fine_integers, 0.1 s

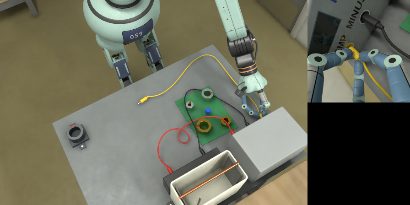R 633 176 51, 72 -5 -69, -69 4 -72, 11, tips 0 -21 147, 10 4 143, -8 5 143. Base. Camera 901 -347 1028, -44 20 -87, 49 87 -5
63334,17594,5137,-16999,18041,-7762,1060,0,-2062,14666,970,372,14331,-764,454,14333,0,0,0

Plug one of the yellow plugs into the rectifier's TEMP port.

64422,17574,5238,-16970,18023,-7788,0,0,-2076,14670,115,192,13919,-32,97,13833,18,0,0
